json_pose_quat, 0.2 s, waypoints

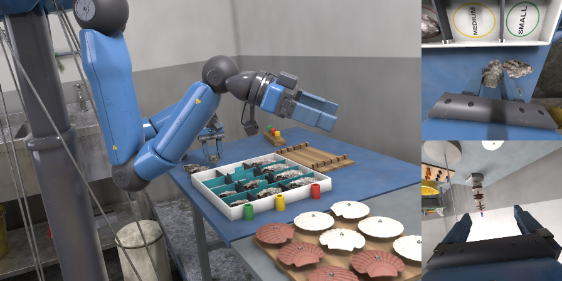R 459 -453 327, 77 -47 -43, 53 85 0, 94. L 366 247 63, 0 1 -100, -100 5 0, 40. Base. Camera 104 -1099 501, 18 95 -26, 97 -22 -13
{"right": {"position": [0.459, -0.453, 0.327], "rotation": [0.515, 0.231, 0.812, -0.146], "gripper": 0.094}, "left": {"position": [0.366, 0.247, 0.063], "rotation": [0.001, -0.689, 0.724, 0.004], "gripper": 0.040}, "base": [0.000, 0.000, 0.000]}

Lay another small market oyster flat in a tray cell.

{"right": {"position": [0.459, -0.452, 0.327]}, "left": {"position": [0.361, 0.206, 0.066], "rotation": [-0.002, -0.550, 0.835, 0.002], "gripper": 0.036}}
